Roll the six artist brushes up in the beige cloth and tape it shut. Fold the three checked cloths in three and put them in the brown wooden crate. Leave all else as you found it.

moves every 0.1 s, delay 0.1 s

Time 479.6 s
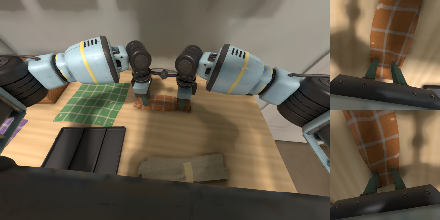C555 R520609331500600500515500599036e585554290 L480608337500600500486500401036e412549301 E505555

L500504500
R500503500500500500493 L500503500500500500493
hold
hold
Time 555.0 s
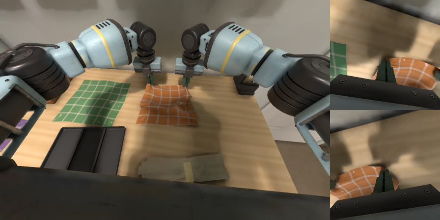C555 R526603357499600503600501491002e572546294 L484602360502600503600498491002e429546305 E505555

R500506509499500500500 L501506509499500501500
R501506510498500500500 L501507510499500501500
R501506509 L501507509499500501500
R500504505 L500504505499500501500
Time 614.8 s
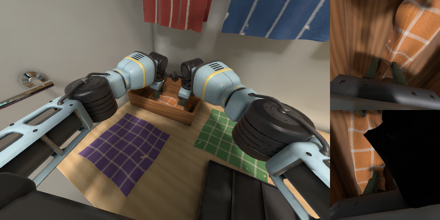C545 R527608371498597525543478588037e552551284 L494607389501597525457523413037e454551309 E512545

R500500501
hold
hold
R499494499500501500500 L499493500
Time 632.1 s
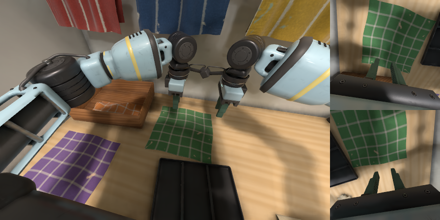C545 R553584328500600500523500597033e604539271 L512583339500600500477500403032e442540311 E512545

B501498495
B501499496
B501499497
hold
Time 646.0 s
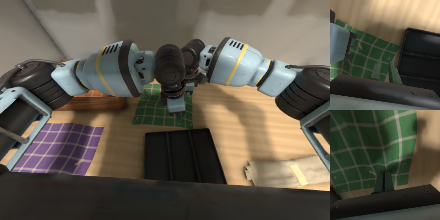C555 R523609342500600500509500600002e583551294 L517597308521598503503502400020e429553302 E503555

L526507477498498495500e516506500
L525506479498498496500
L516504487499499497500
hold
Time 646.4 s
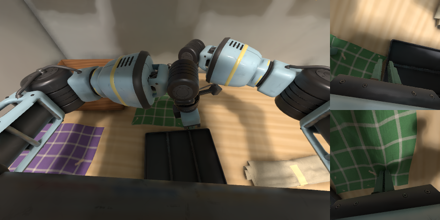C555 R523610342499600500509500600002e583551294 L527599300527596501506500400017e435556302 E503555

hold
hold
hold
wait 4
L503502501500500502500
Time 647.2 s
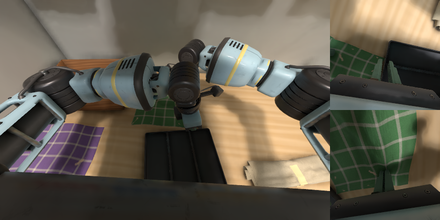C555 R523610342500600500509500600002e583551294 L527599300527596501506500400017e435556302 E503555

L506503501500499503500
L507504500499499504500
L506504500499499504500
L507504500500499503500
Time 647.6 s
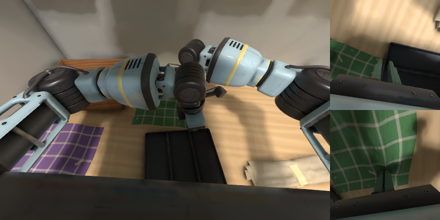C555 R523610342500600500509500600002e583551294 L529601300522597501507499400017e440555302 E503555

L506504500500500503500
L504505500500500503500
L502505500500500502500
L501505500500500502500
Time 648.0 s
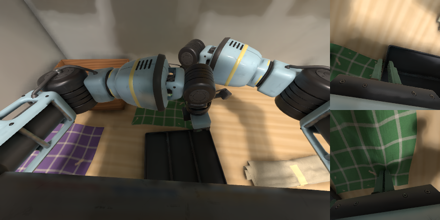C555 R523610342499600500509500600002e583551294 L531602300518598501507500400017e444555302 E503555

L501505500
L501505500500500501500
L501505501500500501500
hold
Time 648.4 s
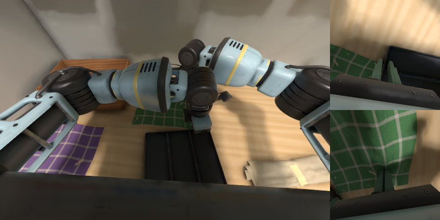C555 R523610342500600500509500600002e583551294 L531604300516599501507500400017e445556302 E503555

L500502500
L500501500
hold
hold
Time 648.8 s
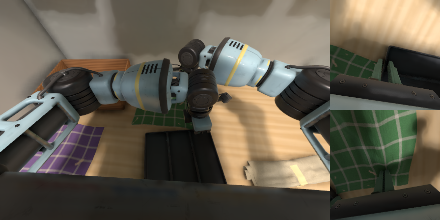C555 R523610342500600500509500600002e583551294 L531605300516599501507500400017e445556302 E503555

L500501501
L500502501
hold
L500502500
L500502500
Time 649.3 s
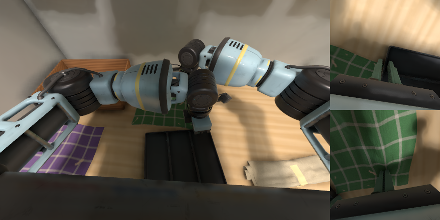C555 R523610342500600500509500600002e583551294 L531606300516599501507500400017e445556302 E503555

hold
hold
L500500501499500501496
hold
L501500500500500500496
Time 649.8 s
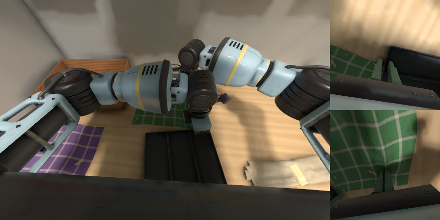C555 R523610342500600500509500600002e583551294 L531606300515599501507499400013e446556301 E503555

hold
L500501500500500500497
hold
L500500501500500500497
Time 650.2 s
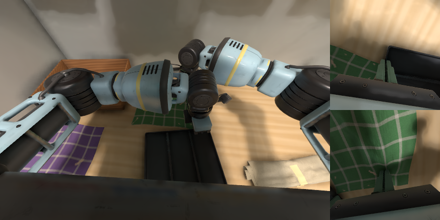C555 R523610342500600500509500600002e583551294 L531606299515599501507500400004e446557301 E503555

hold
hold
L500500500500500500506
L500500498
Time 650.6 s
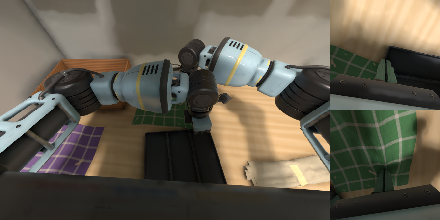C555 R523609342500600500509500600002e583551294 L531606300515599501507500400003e446557301 E503555

L500500497
L500501497
L501500497
L501500496
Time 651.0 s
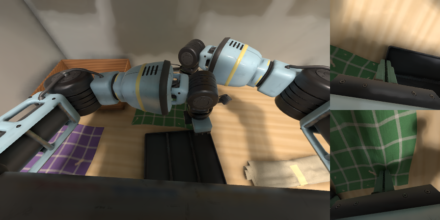C555 R523610342500600500509500600002e583551294 L531606298515599501507500400004e446557301 E503555

L500500495
L500500495
L500500496
L501500495
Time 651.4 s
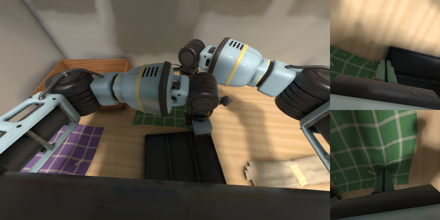C555 R523609342500600500509500600002e583551294 L531606297515599502507501400004e446557301 E503555

hold
hold
hold
L500500496
L501500495
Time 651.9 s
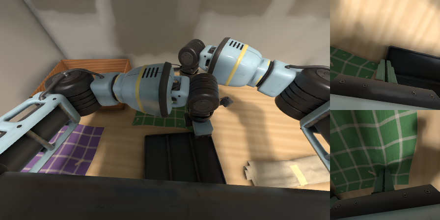C555 R523609342500600500509500600003e583551294 L531606296515599502507501400004e446557301 E503555

L501500494
L501500494
L501501494
L501501493
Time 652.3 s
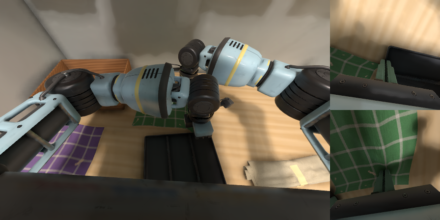C555 R523609342500600499509501600003e583551294 L531606296515599502508501400004e446557301 E503555

L501500493
L500500496
L500500497
L500500497
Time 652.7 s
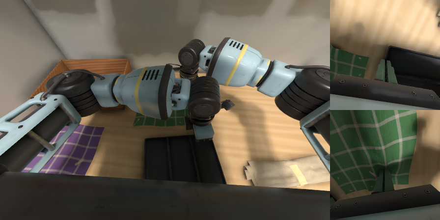C555 R523610342500600500509500600002e583551294 L532606293515599501507500400004e446557301 E503555

L500500497
L500500498
L500500498
hold
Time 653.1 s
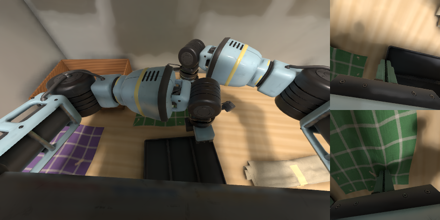C555 R523610342500600500509500600002e583551294 L532606292515599501507500400004e446557301 E503555

hold
hold
L500500503
L500500506
L500500507
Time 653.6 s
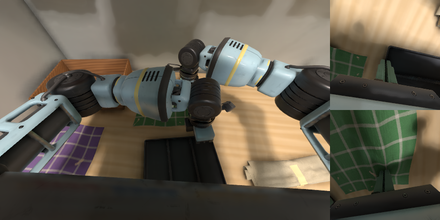C555 R523610342500600500509500600002e583551294 L532606293515599501507500400004e446557301 E503555

L500500507
L500500507e499496501
L500500507
L500500507
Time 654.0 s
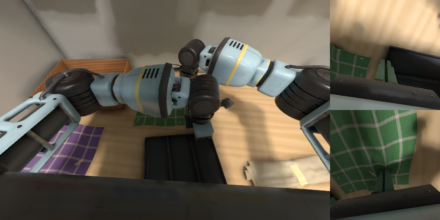C555 R523609342500600500509500600002e583551294 L532606296515599501507500400004e446556302 E503555

L500500506
L500500504
L500500502500500500510
L500500501500500500505
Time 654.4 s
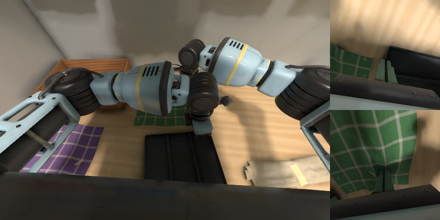C555 R523609342500600500509500600002e583551294 L531606297515599501507500400012e446556302 E503555

hold
L500501500500500500505
hold
hold
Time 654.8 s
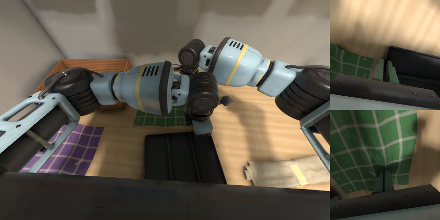C555 R523609342500600500509500600002e583551294 L531606297515599501507500400013e446556302 E503555

L500500501500500500507
hold
L500499501
L500493500
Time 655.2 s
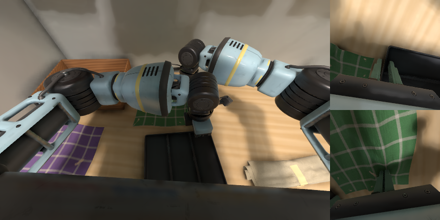C555 R523609342500600500509500600002e583551294 L531606297515599501507500400020e446556302 E503555

L499486500
L498483501
L496484503500500500504
L488487512500501501500
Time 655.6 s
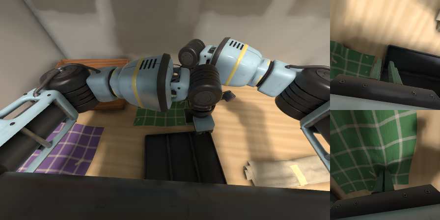C555 R523609342500600500509500600002e583551294 L531599298516599501507500400024e445553302 E503555

L477492521499503502500
L472494526499503503500
L472494527500503503500
L472494527500503503500e479490501
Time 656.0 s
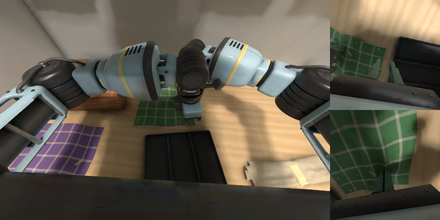C555 R523609342500600500509500600002e583551294 L520596307512599500503500400024e437551303 E503555

L472494527500503503504
L472493527500503503500
L472494527500503503505
L474499526500502503500
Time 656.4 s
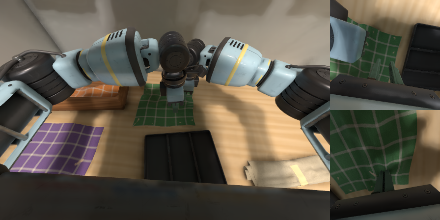C555 R523609342500600500509500600002e583551294 L508592319508600499499500400024e428547303 E503555

L477503525500502502500
L478506524501502502500
L477506524501502502500
L477506525500502502500
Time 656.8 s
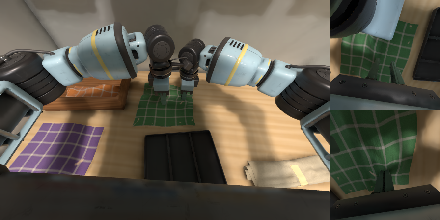C555 R523609342500600500509500600002e583551294 L498594329505600500496500400029e423547302 E503555

L477505525500502502500
L479505524500502502500
L478505525500502502503e495496499
L478506525501502502500
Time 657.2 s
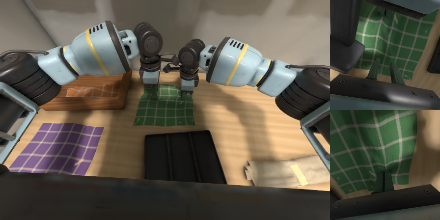C555 R523609342500600500509500600002e583551294 L488596340502600499493499400032e421547301 E503555

L479505523501502502500
L487504514
hold
hold
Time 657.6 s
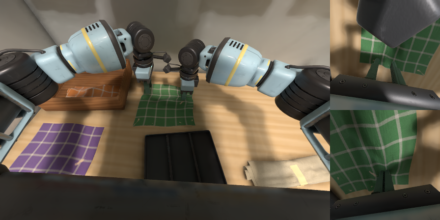C555 R523609342500600500509500600002e583551294 L482597346500600500491500400032e420547301 E503555

hold
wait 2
L501507501
L502513502500501500500
L502516503
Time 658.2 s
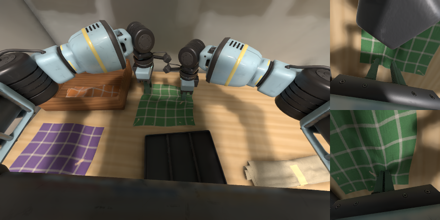C555 R523609342500600500509500600002e583551294 L483599346500600500491500400032e420549301 E503555

L502514503
L502512501
L501509501
L500508501
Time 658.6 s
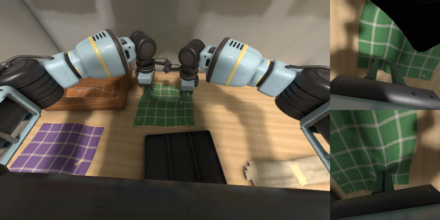C555 R523609342500600500509500600002e583551294 L484605347500600500490500401032e421551301 E503555

L500507501
L500505500
L500502500
hold
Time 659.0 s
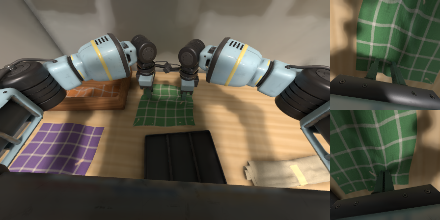C555 R523609342500600500509500600002e583551294 L484607347500600500490500401032e421552301 E503555

hold
L500501500
L500502500
L500504501
L500504501
L500505500
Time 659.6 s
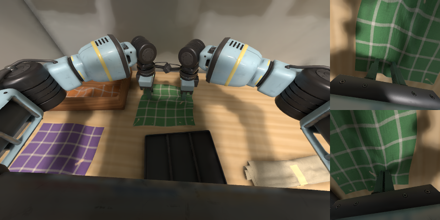C555 R523609342500600500509500600002e583551294 L484608347500600500490500401032e421553301 E503555

hold
hold
hold
L500504500499500500494
hold
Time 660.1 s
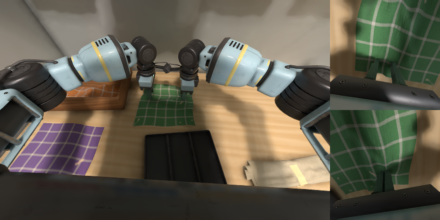C555 R523610342500600500509500600002e583551294 L484608347500600500490501401032e421553301 E503555

L500504500499500500490
hold
L500504500500500500505
hold
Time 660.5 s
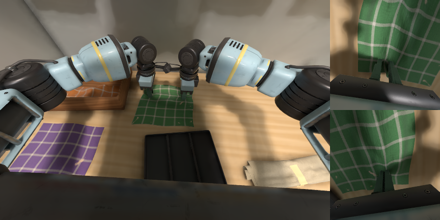C555 R523609342500600500509500600002e583551294 L484608347500600500490500400019e421553301 E503555

hold
L499505500
L499504500499500500495
hold
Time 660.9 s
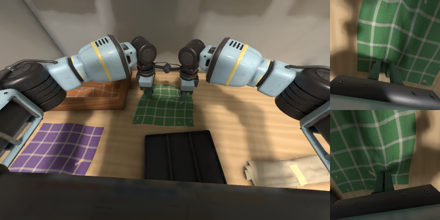C555 R523609342500600500509500600002e583551294 L484608347500600501490501401019e421553301 E503555

hold
L500505500
L500505500499500501496
hold
L499504499
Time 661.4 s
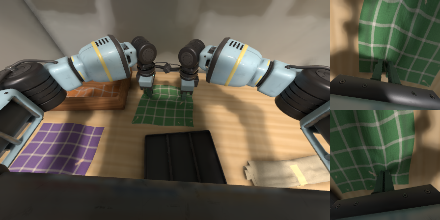C555 R523610342500600500509500600002e583551294 L484608347500600500490500400015e422553301 E503555

hold
L500504500500500500495
hold
hold
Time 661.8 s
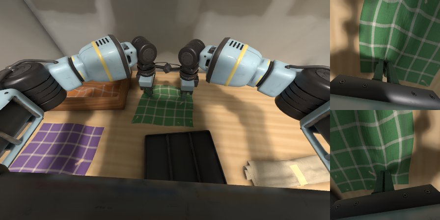C555 R523609342500600500509500600002e583551294 L484608347500600501490501401011e421553301 E503555

hold
L500505500499500500497
L500504500499500500506
hold
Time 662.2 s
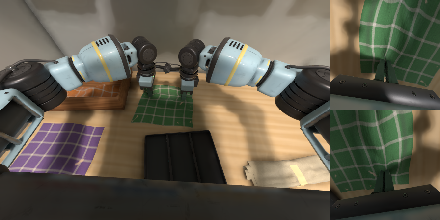C555 R523609342500600500509500600002e583551294 L484608347500600500490500400007e422553301 E503555

hold
L499504500500501500495
hold
hold
L500505500
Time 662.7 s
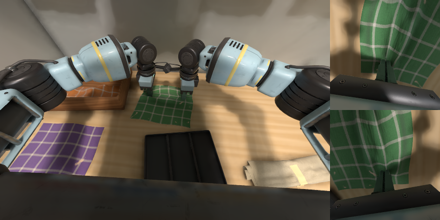C555 R523610342500600500509500600002e583551294 L484608347500600501489501401002e421553301 E503555

hold
hold
L499504500
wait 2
R501500499500501499500 L499500499
R501496498501501499500 L499495498
R500491498 L499491498
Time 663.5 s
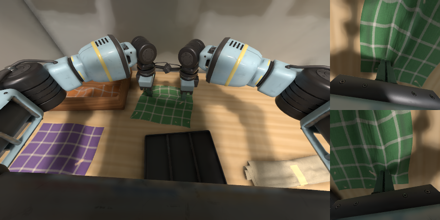C555 R523609341500600501510499600002e583550293 L483607346500600500489500401002e421552301 E503555

R500488497501501500500 L500488498501500500500
R499488496502501499500 L500488496502500500500
R499488495503501499500 L499488495503500499500
R499487494504501500500 L498487494504501499500
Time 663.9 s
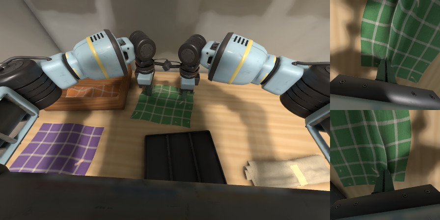C555 R523604340501600504511496599002e585548293 L483602345501600503489503401002e418550300 E503555

R499488493504502500500 L498487494504501500500
R498490492504501499500 L499489493504501500500
R498492491504501499500 L499492492504501499500
R498493491504501500500 L498493492504502499500
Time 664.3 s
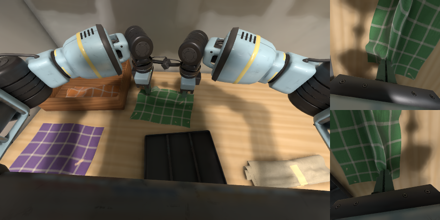C555 R522599336502599510513490599002e588545293 L482597342501600509488510401002e414548299 E503555

R498493491504501500500 L498493492504502500500
R498493492504502499500 L498493492504501500500
R498493492505502499500 L498493492505501499500
R498495490506501499500 L498495492506501499500
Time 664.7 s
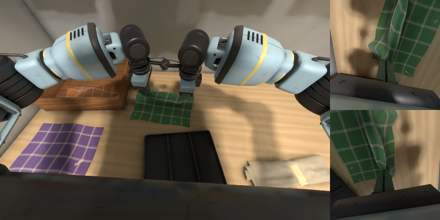C555 R521596333503599517515483597002e590544292 L481594338502599516486516402002e410547298 E503555

R498497489507501499500 L498497490507502499500
R498498488507502498500e504494499 L498498489507502499500
R498498488507502498500 L498498489507502499500e487497495
R497498488507501499500 L497497490507501499500
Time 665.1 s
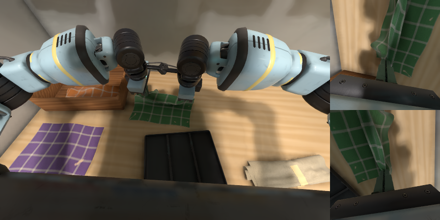C555 R520595327506596527517473595002e591542291 L481593334505596527483527405002e404547296 E503555

R497498489508501499500 L498497490508501498500
R498501488508501498500 L497501489508501499500
R498502488508500498500 L497503489508501499500
R497503489508500499500 L497504489508500499500
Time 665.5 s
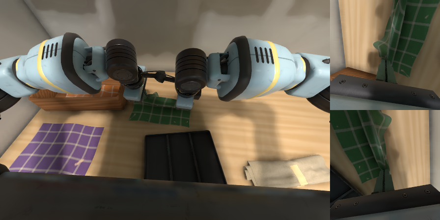C555 R519595322508592538517461590002e591541292 L479593329507592538483539409002e400547294 E503555

R497504489508500499500 L498504489508500498500
R498504488508500498500 L498503489508500498500
R498504488508500498500 L498504489508500499500
R498505490507500499500 L497505491507500499500
